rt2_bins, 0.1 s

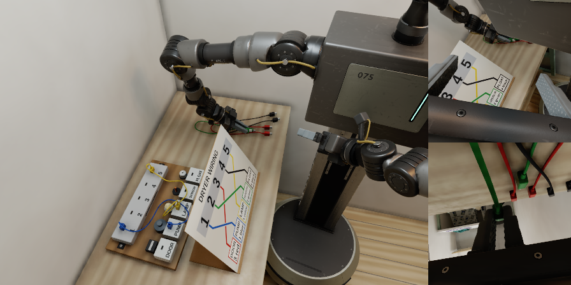R -56 -429 62, -23 77 -60, -96 -28 0, 12. L 188 -127 387, -53 -69 -50, -40 72 -57, 110. Base. Camera 807 -136 1058, -57 -30 -77, -40 91 -6

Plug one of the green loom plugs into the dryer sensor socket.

0 135 121 132 120 122 132 255 128 128 128 128 128 128 0 128 128 128
